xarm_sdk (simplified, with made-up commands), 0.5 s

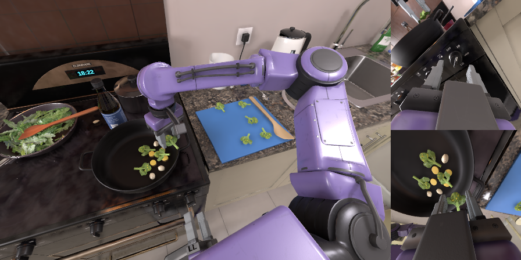R 443 -99 1022, 0 0 -100, 32 -95 0, 44. L 238 -90 848, 99 -17 0, -11 -63 -77, 56. Base. Head -26 50. Camera 119 -34 1445, 58 -28 -77, -44 -90 0
right.set_servo_cartesian([443.1, -98.7, 1022.2, 179.8, 0.2, 18.5])
right.set_gripper_position(400)
left.set_servo_cartesian([238.1, -89.9, 848.0, -90.1, -39.9, -99.6])
left.set_gripper_position(507)
base.move(0.0, 0.0, 0.0)
head.move(-25.9, 49.9)

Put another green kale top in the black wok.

right.set_servo_cartesian([429.3, 33.6, 975.1, 180.0, 0.0, 15.2])
right.set_gripper_position(388)
left.set_servo_cartesian([238.0, -89.7, 848.1, -90.1, -39.9, -99.7])
base.move(0.1, 0.0, 0.0)
head.move(-25.8, 49.9)
